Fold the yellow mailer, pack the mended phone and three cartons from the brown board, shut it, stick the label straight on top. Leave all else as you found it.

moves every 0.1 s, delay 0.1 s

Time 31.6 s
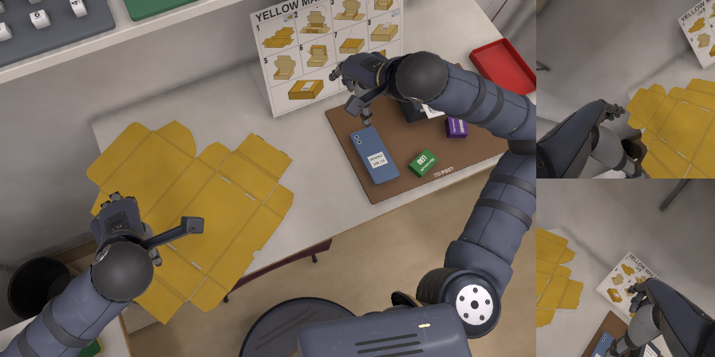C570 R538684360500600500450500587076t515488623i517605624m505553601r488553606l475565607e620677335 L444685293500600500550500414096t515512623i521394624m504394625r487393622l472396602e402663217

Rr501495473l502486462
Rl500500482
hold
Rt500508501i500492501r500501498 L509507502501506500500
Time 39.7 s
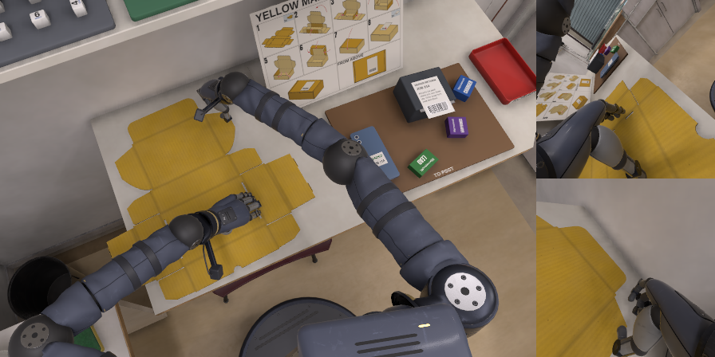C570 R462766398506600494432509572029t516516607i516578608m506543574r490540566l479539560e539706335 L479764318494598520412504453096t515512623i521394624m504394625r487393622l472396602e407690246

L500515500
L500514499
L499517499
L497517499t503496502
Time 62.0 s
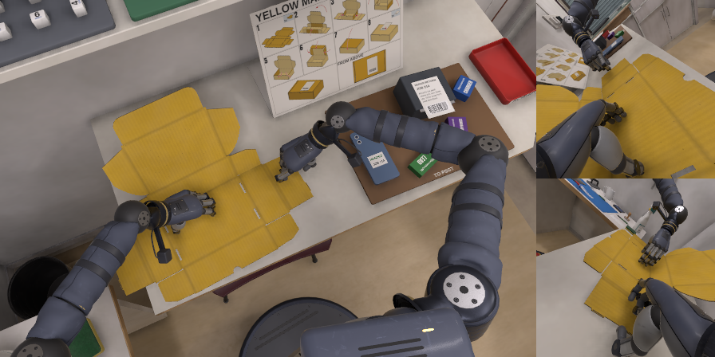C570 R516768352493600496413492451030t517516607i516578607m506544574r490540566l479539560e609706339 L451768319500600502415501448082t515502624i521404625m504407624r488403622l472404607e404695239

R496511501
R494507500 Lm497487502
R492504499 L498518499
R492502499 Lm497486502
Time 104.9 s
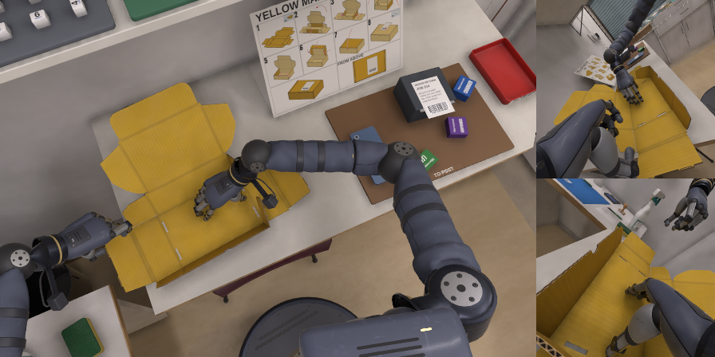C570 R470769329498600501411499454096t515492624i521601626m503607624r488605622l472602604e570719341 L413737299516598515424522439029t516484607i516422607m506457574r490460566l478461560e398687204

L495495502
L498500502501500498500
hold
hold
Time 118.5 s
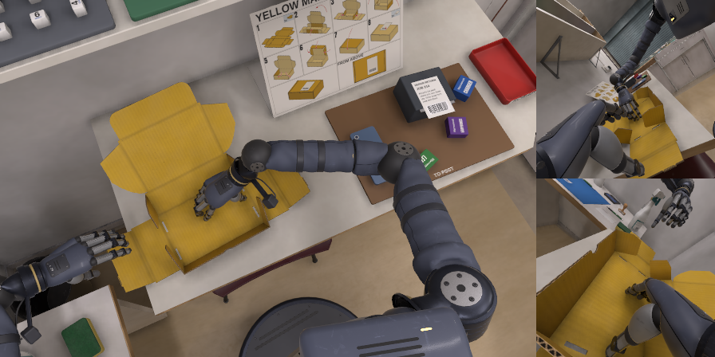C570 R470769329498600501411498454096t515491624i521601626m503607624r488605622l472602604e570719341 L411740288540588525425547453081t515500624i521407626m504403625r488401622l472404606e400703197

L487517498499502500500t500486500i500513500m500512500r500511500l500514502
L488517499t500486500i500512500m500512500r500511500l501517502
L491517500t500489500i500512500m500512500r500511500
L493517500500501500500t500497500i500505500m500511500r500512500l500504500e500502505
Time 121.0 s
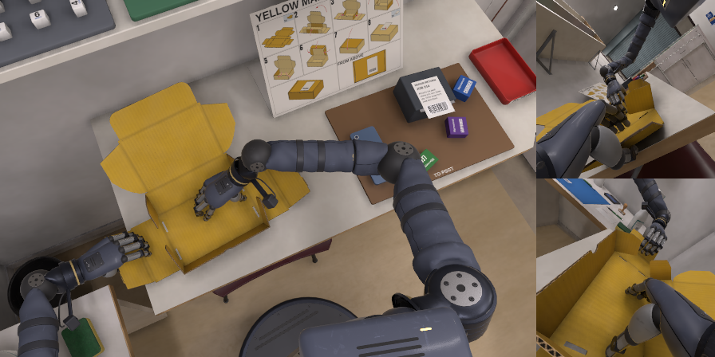C570 R470769329498600501411498454096t515491624i521601626m503607624r488605622l472602604e570719341 L421764296548583528428555458035t515479624i521429625m504429625r488428622l473426610e403717206

L519490513497500505500t500496500
Rt500499500 L518482513492500513500t500495500
L519480513489500519500t499494500
L523483515488500521500
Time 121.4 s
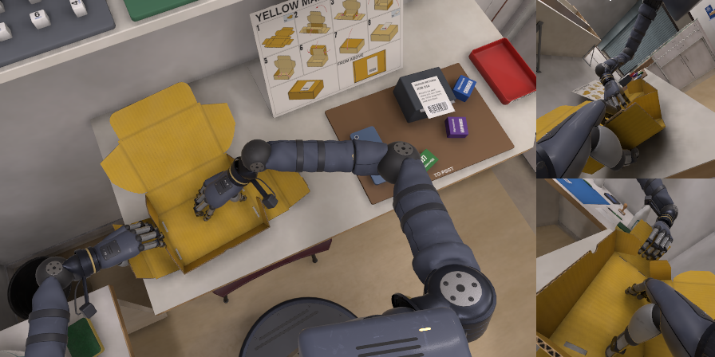C570 R470769329498600501411498454096t515491624i521601626m503607624r488605622l472602604e570719341 L430760301540589523423546456038t515482625i521429625m504429625r488428622l473426610e402714207

L526489517488500520500t500493500
Rt500501500 L528494518489500519500
L522498515493500514500t500491499
Rt501500500 L511500509t500490499
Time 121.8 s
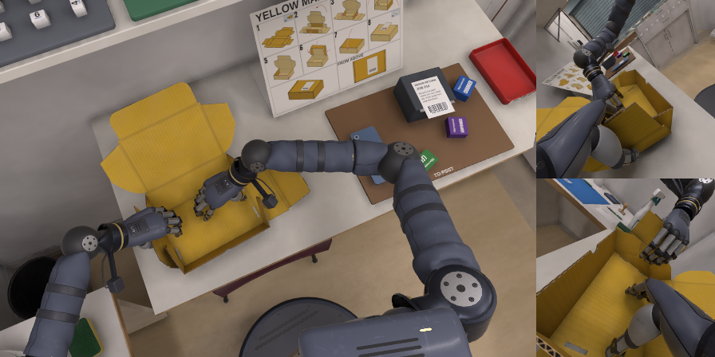C570 R470769329498600501411499454096t515491624i521601626m503607624r488605622l472602604e570719341 L439755307511599506414513450038t514482625i521429625m504429625r488428622l473426610e401706218

Rt500499500 L495494500500500498500t500490498
L481484492503500492500t501489498
L470475486506500489500t501492498e495491471
L465468483507500487500e496491468
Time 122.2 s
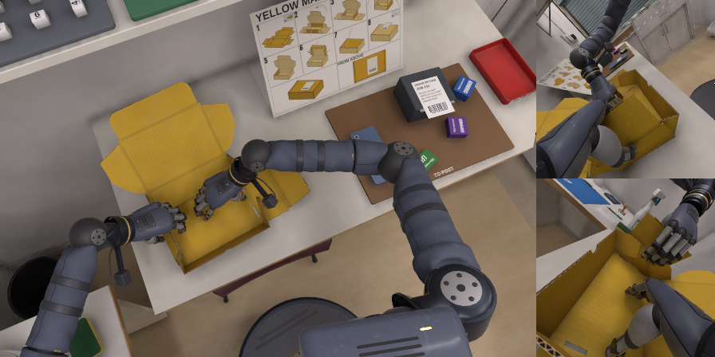C570 R470769329498600501412499453096t515491624i521601626m503607624r488605622l472602604e570719341 L439751306510599506414512451031t515475624i521429625m504429625r488428622l473426610e400705217

Ri500503499 L472474487505500490500t500498499
L487489495502500495500t500503500
Lt500506501
hold
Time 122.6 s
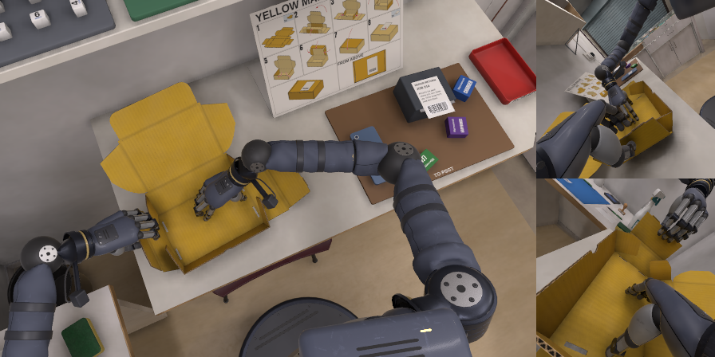C570 R470769329498600501411498454096t515491624i521601626m503607624r488605622l472602604e570719341 L429740300524596515417528452028t515472623i521429625m504429625r488428622l473426610e399702208

Lt500504501
hold
hold
hold
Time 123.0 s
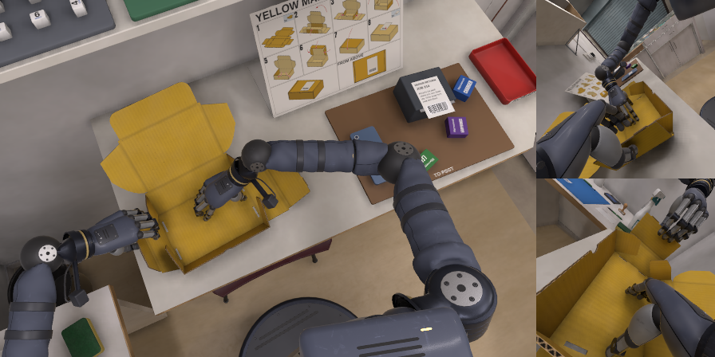C570 R470769329498600501411498454096t515491624i521601626m503607624r488605622l472602604e570719341 L429740301524596514417528452034t515478624i521429625m504429625r488428622l473426610e399702208

R499501502500500500500
hold
hold
hold
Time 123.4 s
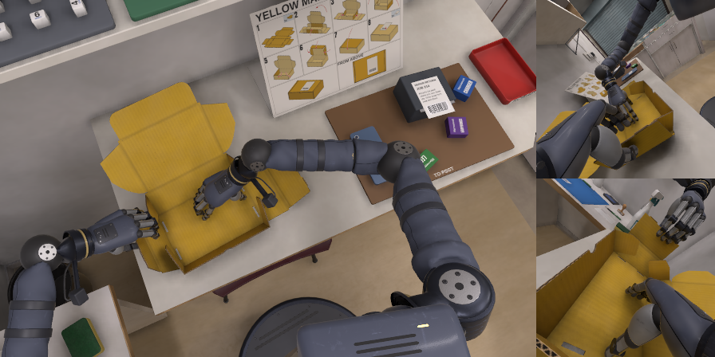C570 R470768330497600500411498454096t516490624i521602625m504604625r488605622l472602604e570719341 L429741301524596514417527452034t515478624i521429625m504429625r488428622l473426610e399703208

hold
R500500500500500500500
Rt500499500
hold
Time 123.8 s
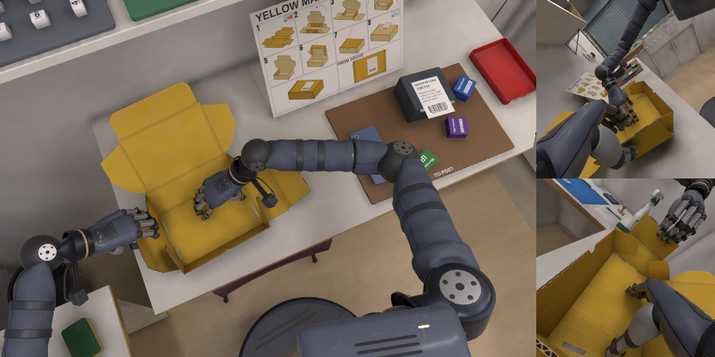C570 R470768330497600501411498454096t515490624i521602625m503604626r488605622l472602604e570719341 L429740301524596514417528452034t515478624i521429625m504429625r488428622l473426610e399702208

hold
Rm500501500l500502499 L488488494
R500499500500500498500t500493497i500509496m500507496r500507497l500507496 L481477490499500501500
R503491499500499495500t501483491i500519490m500516491r500514492l498517487 L501479501496499506500
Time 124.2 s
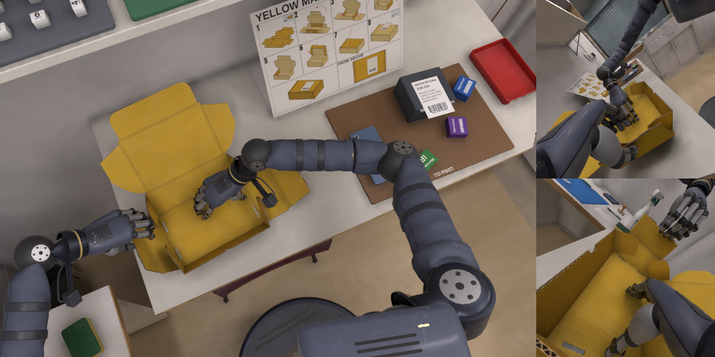C570 R470768330498600501411498454096t515489623i521602625m504605625r488606621l472603603e570719341 L425737299523596514417527452034t515478624i521429625m504429625r488428622l473426610e399702207

R505481499t498477485i500525484m500523485r500522485l498518484 L529489516493499511500
R505469501500501499500t498482486m500516488 L543501525493499513500
R504462502499504500500t499490491i500511490m500511492r500510492 L545512527494498512500e503495537
R505463502497513500500t501496496i500505494m500505496r500505496l500504496 L539522522495498510500
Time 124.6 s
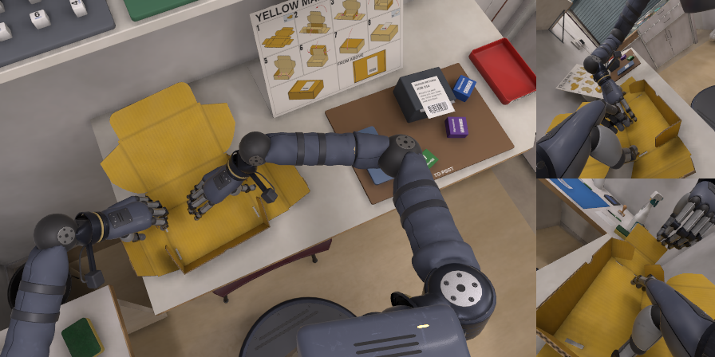C570 R472758330502600501411502454096t514466609i521626611m504627611r488627607l471619590e570714342 L437734306508600505415510449034t515478624i521429625m504429625r488428622l473426610e399699215

R508470502495522500500 L530529516496499507500
R510478502495525501500l499504496 L518534510498499504500
R511485503495526501500l499504495e522491502 L508537505499499502500
R511488503495527501500e520492501 L503539501m500499500
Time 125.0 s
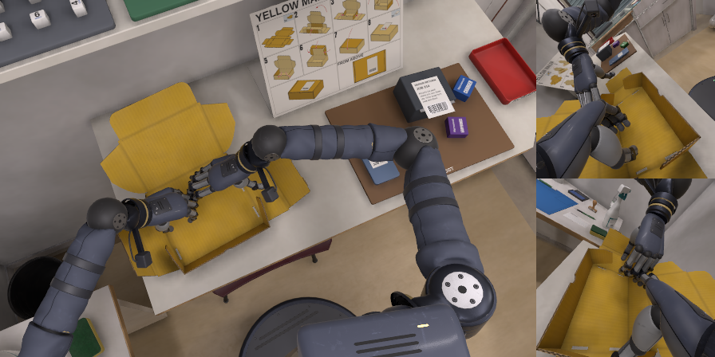C570 R475746331500600494401499485096t515464607i520628608m504631608r488631605l470623586e576709345 L447747313499600499415498447034t515478624i521429625m504429625r488428622l473426610e401700228

R510489503494527501500i501502499e517496500 L501539499
R510492503494526501500e515497500 L500536499
R509493504494526501500e511500499 L500531500
R508494505494526501500e508501499 L500523500
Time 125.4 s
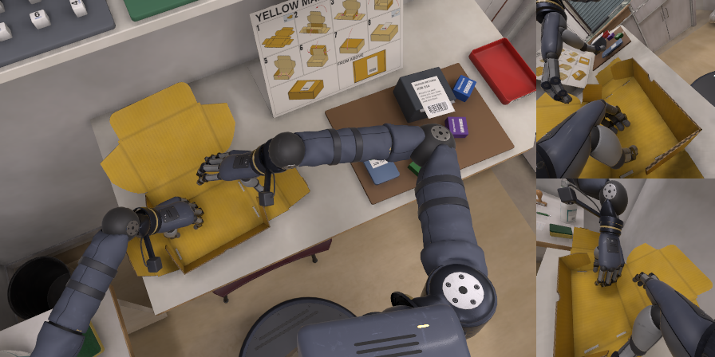C570 R480742332494599487403498525096t515464606i521630607m504631608r488631605l469625583e584707345 L448764313499600499415498447035t515478624i521429625m504428625r488428622l473426610e403707228

R506497505493526502500e507501499 L500516500
R503499506492526502500e503504499 L500512500
R501502507492526503500 L499515499
R498506509492526503500 L498516499i500498501
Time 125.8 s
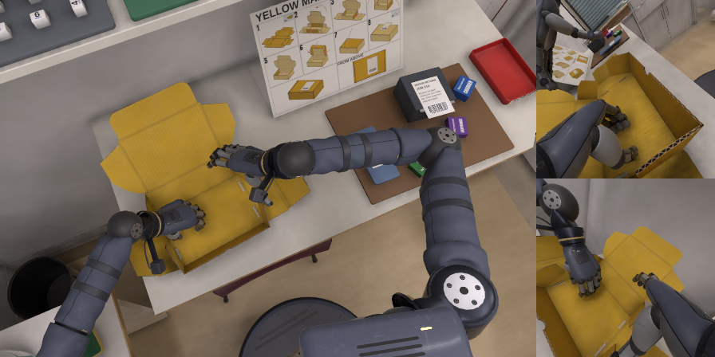C570 R482740334484597480421500561096t515464606i521630607m504631608r488631605l469625583e587707344 L448768313499600500416499446034t515479624i521430625m504429625r488428622l473426610e404710228

R494509511491525504500 L498516499
R491512512491525505500 Lt500494499i500500501m500500501
R490513513491525505500 Lt500489498i500502500m500501500
R491513513491525505500 Lt501487498i499503500m500502500
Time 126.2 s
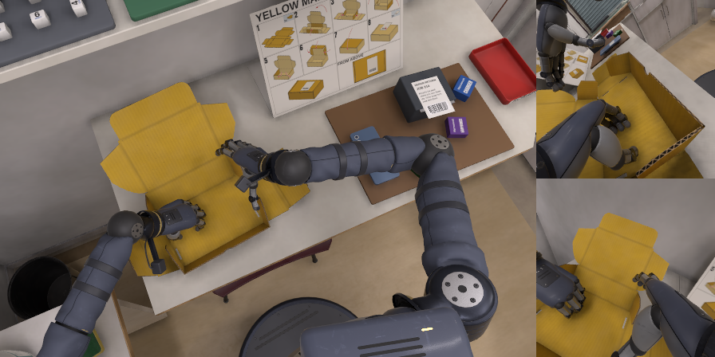C570 R479743338469592477450505586096t515464606i521630607m504631608r488631605l469625583e585713343 L448768313499600500416499447035t515480624i521431625m504429625r488428622l473426610e404710229

R491513511491523505500
R493508508494514504500 Lt501490499
R496503504498505501500 Lt500495499i500501500
Lt500498500i500499500m500499500
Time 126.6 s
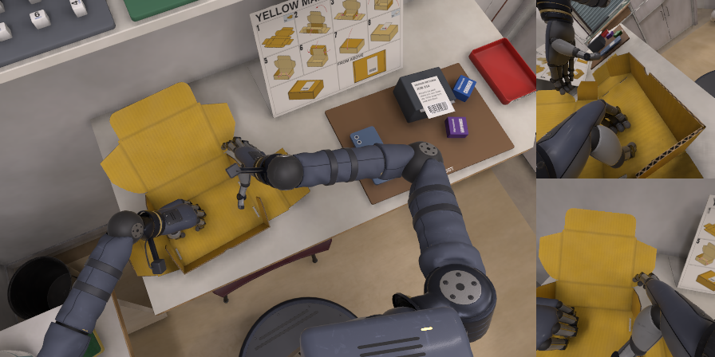C570 R476747341457587477474513596096t515464606i521630607m504631608r488631605l469625583e582719341 L449768313499600500415500447026t515473623i521432624m504431625r488428622l473426610e404710229

Lt500500501i500499501
Lt500501501i500498501
Lt500502501m500499501
R498502503 Lt500503501
R497503504e501497501 Li500498501
R497503504 Lt499504501
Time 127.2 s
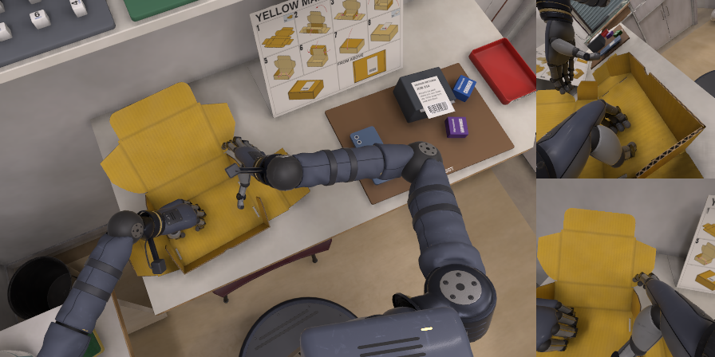C570 R476747341457587477475512596096t515464606i521630607m504631608r488631605l469625583e581719341 L448768313499600500415499447027t516473623i521432624m504430625r488428622l473426610e404710229

Li500497501
R498501502
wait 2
R501505498
R505512493
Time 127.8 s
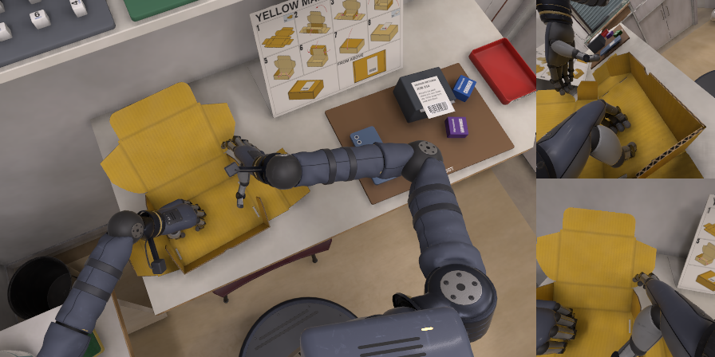C570 R476747342457588477475512596096t515464606i521630607m504631608r488631605l469625583e581718341 L448768313499600500416499447027t516473623i521432624m504430625r488428622l473426610e404710229

R506515490
R505512490499499500500
R505509490
R506505488
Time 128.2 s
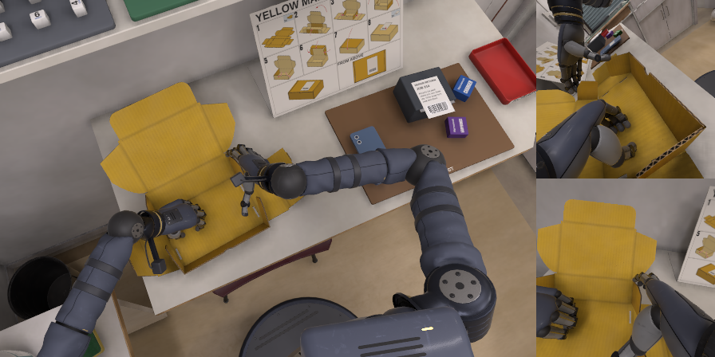C570 R479752337457587477474513596096t515464606i521630607m504631608r488631605l469625583e584721340 L448768313499600500416499447027t516473623i521432624m504430625r488428622l473426610e404710229

R507504486
R508503485m501499500
R508503486
R507504487498500499500i499499500e504501499
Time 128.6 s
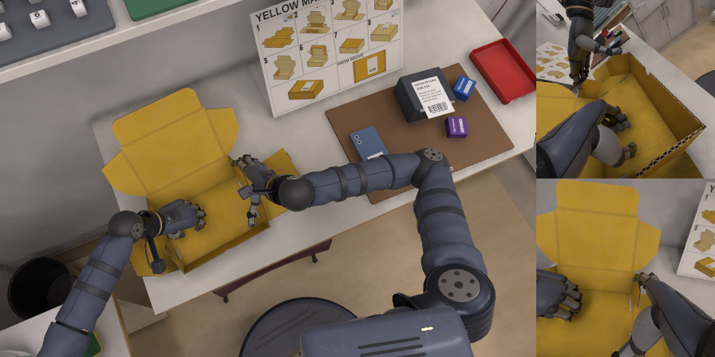C570 R483753331457587477474513596096t515464606i522630607m503631608r488631605l469625583e587723339 L448768313499600500416499447027t516473623i521432624m504430625r488428622l473426610e404710229

R507505487497500499500i498499500e505499500
R507506487496500499500m501498501
R505509491499500499500
R501512496505500501500
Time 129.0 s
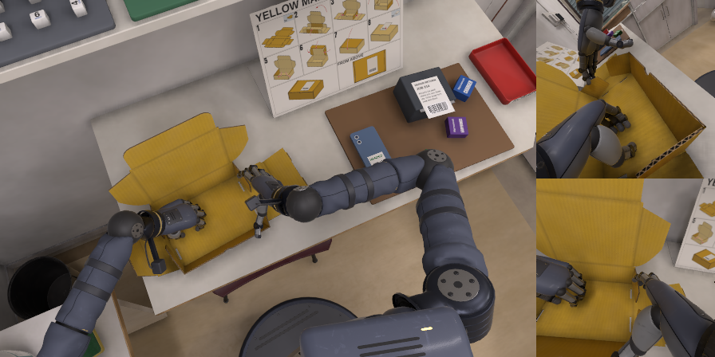C570 R487754324458587474474516595096t515464606i522629607m504632607r488631605l469625583e589724338 L448768313499600500416499447027t516473623i521432624m504430625r488428622l473426610e404710229

R499514498508500502500m501497502
R499516499508500502500i497501499
R499513500506500501500
R498508501i496502499m502497502
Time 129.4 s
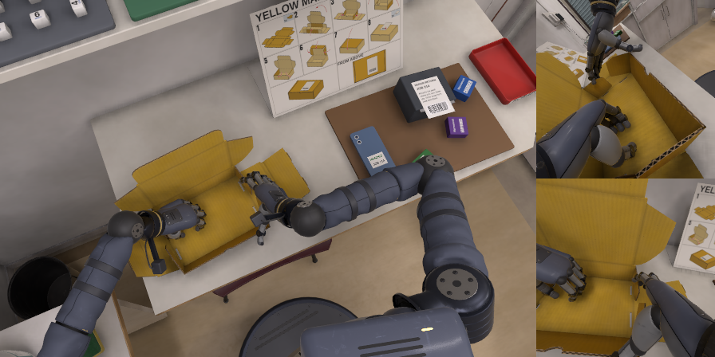C570 R488759323455588484473505596096t515464606i522629607m503631607r488631605l469625583e590728336 L448768313499600500416499446027t516473623i521432624m504430625r488428622l473426610e404710229

R498505502
hold
Rt498501500
Rt486510508
hold
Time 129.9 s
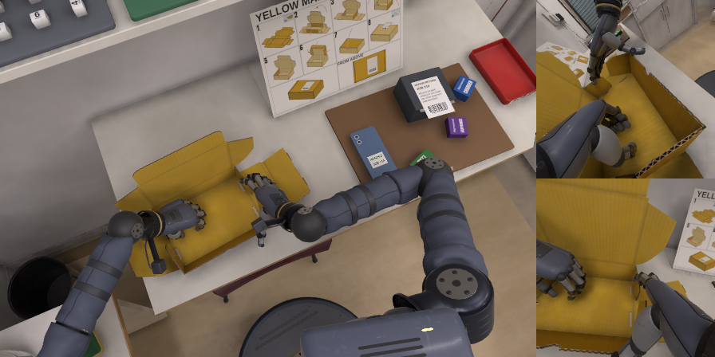C570 R488760323455588486473501596096t515464606i523630607m503632607r488631605l469625583e590728336 L448768313499600500416499446027t516473623i521432624m504430625r488428622l473426610e404710229

Rt491508507i495500500m502496503
Rt502500500m503495503
Rt507496498i494500499
Ri494500499m502495503
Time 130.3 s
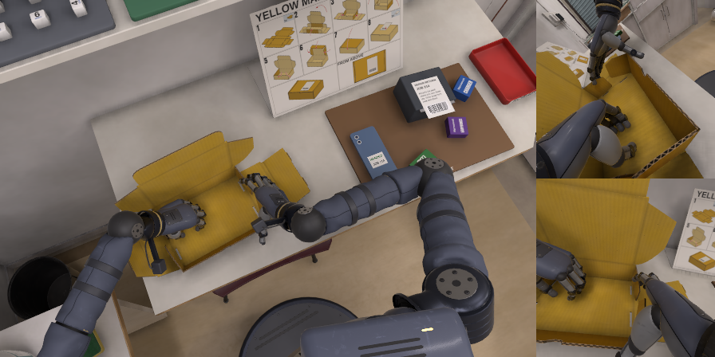C570 R488760323455588486473501596096t506470613i523630607m503632607r488631605l469625583e590729336 L448768313499600500416499446027t516473623i521432624m504430625r488428622l473426610e404710229

Rt500502502i495500500
Rt498504503
hold
Rt497503502
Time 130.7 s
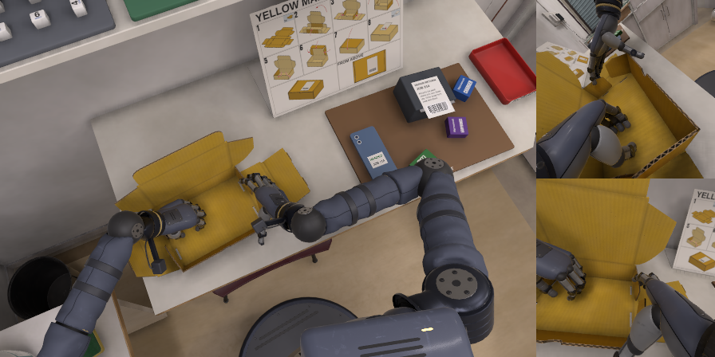C570 R488760323455588487473501596096t508471615i522630608m503631608r488631605l469625583e590729336 L448768313499600500416499446027t516473623i521432624m504430625r488428622l473426610e404710229

hold
Rt497500500
Rt499494497
hold
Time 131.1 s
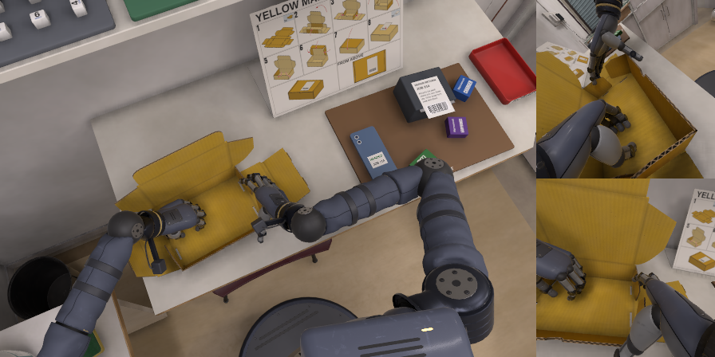C570 R488760323455588486473501596096t506478618i522630608m503631608r488631605l469625583e590729336 L448768313499600500416499446027t516473623i521432624m504430625r488428622l473426610e404710229

Rt500492495
Rt498492495i497500500
Rt500498499i498500500m501498501
Rt501506504i500501500m500501500
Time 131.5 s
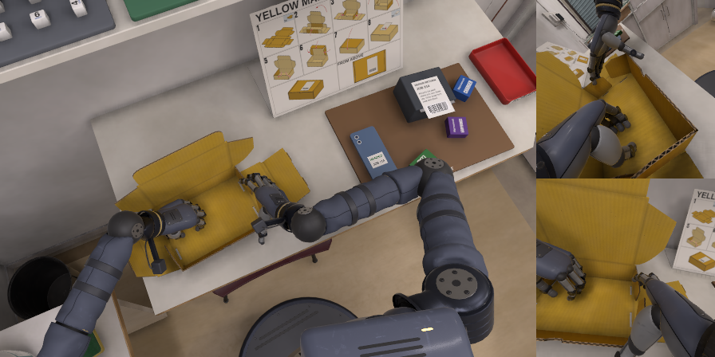C570 R488760323455588487473501596096t506472614i523630608m503631608r488631605l469625583e590729336 L448768313499600500416499446027t516473623i521432624m504430625r488428622l473426610e404710229

Rt501505503i500502498m500500501
Rt500498499m500499501
R498501502t499493496
R499499501t501492494i498501499
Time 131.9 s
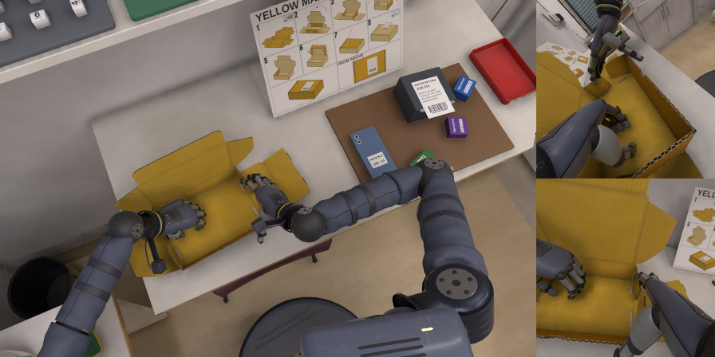C570 R488761322455588486473502596096t507477617i524631607m503633607r488631605l469625583e590729336 L448768313499600500416499446027t516473623i521432624m504430625r488428622l473426610e404710229

R500497499t504487490i497500499m501497501
R501495498t506490491i497499500m502497501
R500490498i497499500m502497501
R499484500t503499497i497499500m503497501
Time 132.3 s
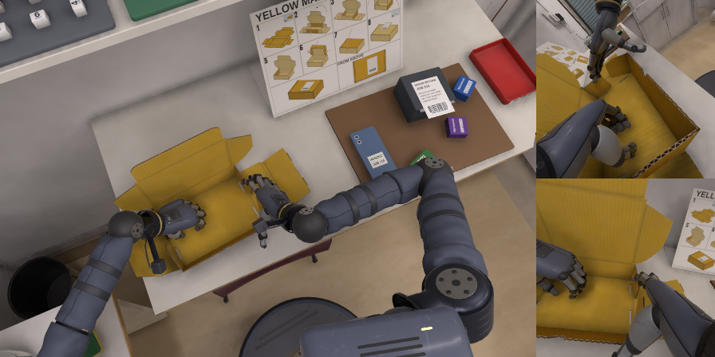C570 R489758321455588485473503596096t512464608i522630607m503631608r488631605l469625583e590728336 L448768313499600500416499447027t516473623i521432624m504430625r488428622l473426610e404710229

R498480501
R498479501500500500500i500500501m501500500e494489507
R499478501t502500500i501500500m499501500e494488507
R499479501e494489506
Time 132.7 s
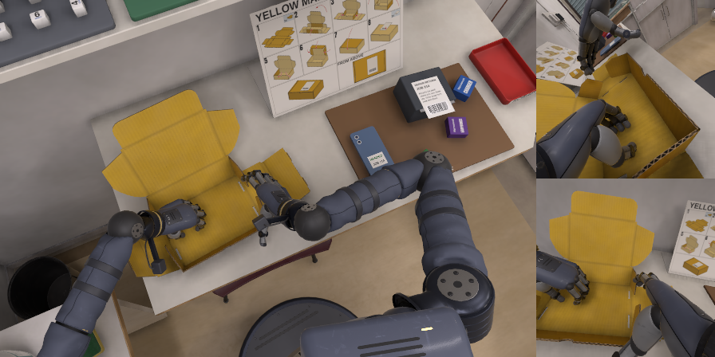C570 R489749321455588486474502596096t514463606i520630607m505629608r488631605l469625583e588725338 L448768313499600500416499447027t516473623i521432624m504430625r488428622l473426610e404710229

R498485501t501500500i501500500
R498494502
hold
hold
